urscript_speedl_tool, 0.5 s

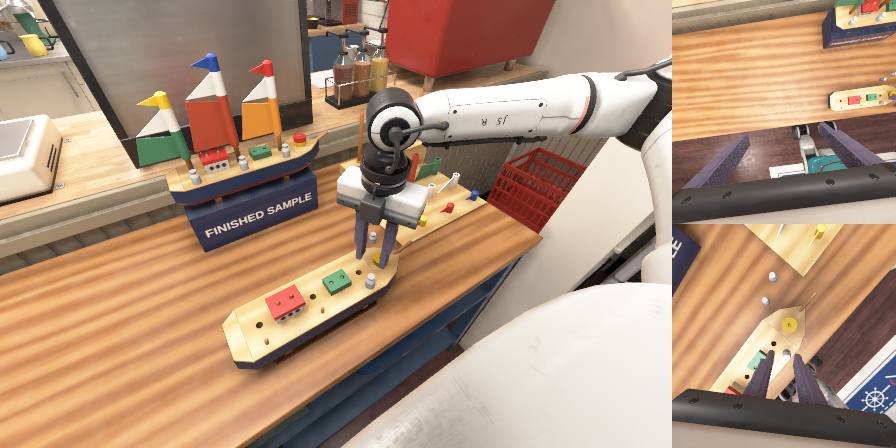R 68 401 330, 0 100 0, 88 0 -47, 35. L -422 29 81, 0 100 0, 84 0 53, 128. Base. Head -32 44. Camera 546, 0 69 72, 100 0 0

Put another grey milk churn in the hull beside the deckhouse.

speedl(in_tool([0.171, -0.105, 0.046, 0.00, 0.00, 0.00]), a=5) # right
rq_move(186) # right
speedl(in_tool([0.000, 0.000, 0.000, 0.00, 0.00, 0.00]), a=5) # left
rq_move(0) # left
set_base([0.000, 0.000, 0.000])
set_head([0.00, 0.00])
